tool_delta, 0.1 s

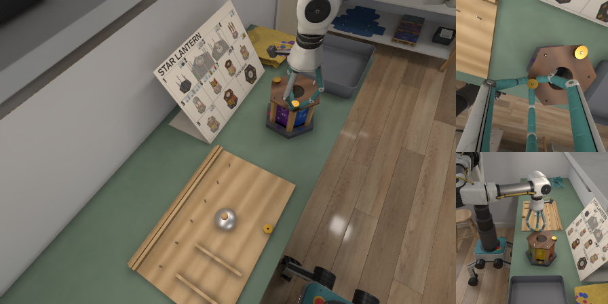R 155 552 498, 0 100 -1, 70 1 72, 19, tips 0 -15 199, 15 8 199, -14 7 199. Base. Camera 706, -7 85 52, 100 8 0

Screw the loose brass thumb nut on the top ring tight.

R500500500499500579485t500509497i485494495m512494496
